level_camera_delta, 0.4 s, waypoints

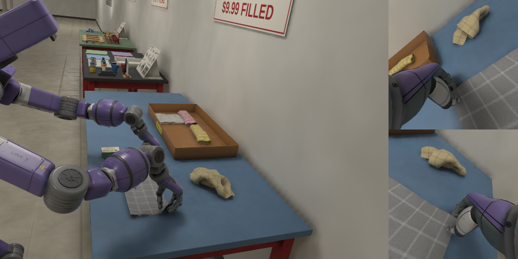R -22 670 912, -16 98 -6, 93 18 32, 14, tips 15 32 125, 21 61 125, 4 62 126, -13 61 122. L -132 670 1236, -16 99 -6, -93 -17 -32, 15, tips 15 -32 124, 21 -62 125, 4 -62 125, -12 -62 121. Base. Camera 694, 5 37 93, 99 -12 0

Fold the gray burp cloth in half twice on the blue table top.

R514501504500500500504t500498500i500502500m500502500r500503500 L513500507500500500503t500502500i500499500m500498500r500499500
